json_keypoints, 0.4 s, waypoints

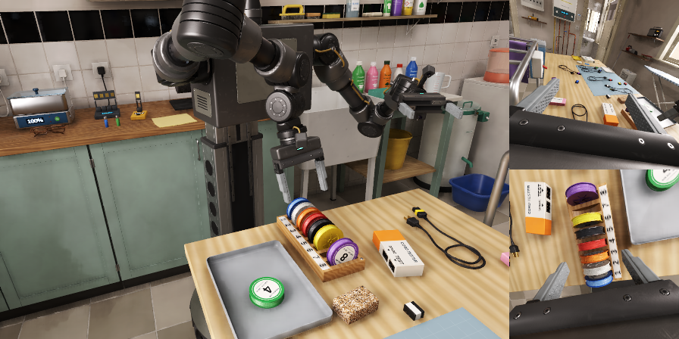R 438 -106 132, 30 6 -95, -19 -97 -12, 88. L 504 265 271, 81 -58 -7, -58 -81 2, 110. Base. Camera 984 -585 509, -78 48 -40, 54 84 -3
{"right": {"points": [401.8, -113.6, 245.9, 448.2, -53.6, 138.4, 428.1, -158.5, 125.1]}, "left": {"points": [407.2, 335.0, 279.5, 466.5, 212.3, 272.4, 542.2, 318.0, 269.8]}, "base": [0.0, 0.0, 0.000]}

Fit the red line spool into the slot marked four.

{"right": {"points": [372.6, -127.9, 270.3, 421.3, -64.3, 165.9, 401.9, -168.7, 148.8]}, "left": {"points": [406.6, 335.0, 279.6, 466.0, 212.3, 272.5, 541.7, 318.0, 270.0]}}
